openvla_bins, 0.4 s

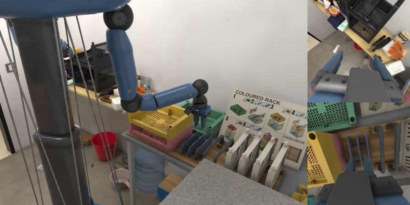R 234 113 1263, 10 82 56, 78 29 -56, 28. L -587 -312 1639, 5 40 92, 100 3 -7, 94. Base. Camera 1624, 0 -89 -45

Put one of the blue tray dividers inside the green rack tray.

135 177 111 128 128 128 76 128 128 128 128 128 128 255 128 128 128
